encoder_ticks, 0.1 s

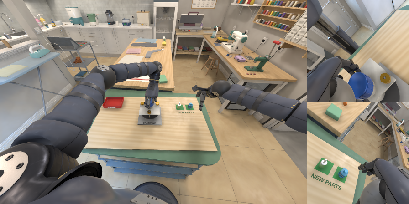R joints 91 24 -104 79 -117 51 -126, 671 -73 168, 0 0 -100, 97 24 0, 96, tips 15 -12 123, 21 106 124, 4 106 125, -13 107 122, -28 104 102. L joints 89 25 -106 52 120 -107 -146, 553 229 160, 0 -1 -100, 99 12 0, 59, tips 15 -9 124, 24 -84 125, 6 -84 125, -10 -40 66, -22 -39 60. Torso joints 794. Base. Head 22 46. Camera 126 30 647, 65 26 -72, 38 -93 0
3078,2326,868,2944,718,2628,609,96,15,-12,123,21,106,124,4,106,125,-13,107,122,-28,104,102,3061,2331,843,2643,3415,827,386,59,15,-9,124,24,-84,125,6,-84,125,-10,-40,66,-22,-39,60,794,0,0,2048,2299,2569

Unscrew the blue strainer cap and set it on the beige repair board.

3078,2325,868,2944,718,2628,609,96,15,-12,123,21,106,124,4,106,125,-13,107,122,-28,104,102,3062,2317,838,2640,3388,808,337,59,15,-9,124,24,-84,125,6,-84,125,-10,-40,65,-21,-39,60,794,0,0,2048,2299,2569
